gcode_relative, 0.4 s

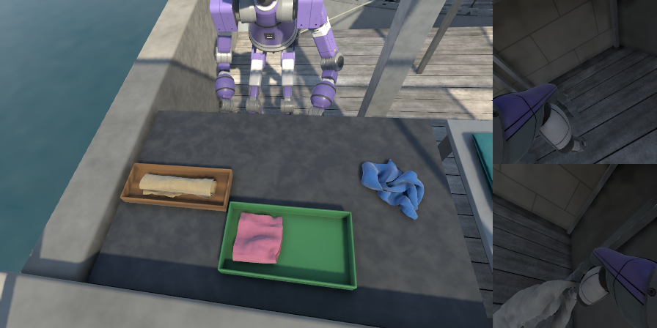R 389 -257 383, 4 -1 -100, 94 -33 4, 0, tips 17 44 122, 21 57 125, 5 55 125, -13 51 121. L 452 223 419, -9 -13 -99, -100 0 9, 39, tips 15 -20 124, 21 -74 125, 4 -74 125, -13 -74 122. Base. Camera 1306 151 1647, -51 -17 -85, -15 98 -11

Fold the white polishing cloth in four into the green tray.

T1 G91 G1 X0.0 Y0.0 Z0.9
T2 G91 G1 X0.0 Y0.0 Z1.0 A0.0 B0.0 C0.0 S39.3
